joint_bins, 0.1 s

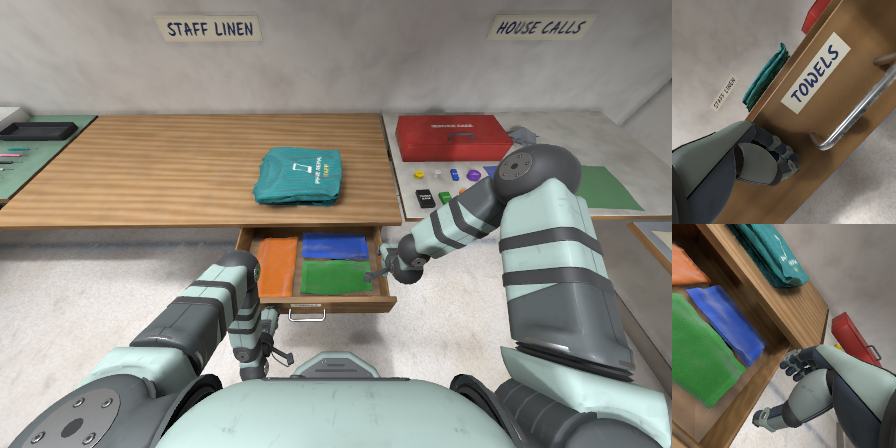R joints 109 13 26 121 29 45 0, 436 -148 852, 0 0 -100, 100 2 0, 61, tips 12 2 105, 18 76 106, 4 76 105, -11 76 102. L joints 62 -1 -3 101 -11 101 -8, 318 201 700, 42 2 -91, -91 -1 -42, 0, tips 13 -35 104, 18 -42 105, 4 -37 103, -10 -42 102. Torso joints 794. Base. Head 0 55. Camera 122 0 1517, 57 0 -82, 0 -100 0

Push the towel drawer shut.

128 128 128 128 128 128 128 194 128 128 128 128 128 128 128 128 128 128 128 128 129 129 129 125 128 126 127 0 128 128 128 128 128 128 128 128 128 128 128 128 128 128 128 128 128 128
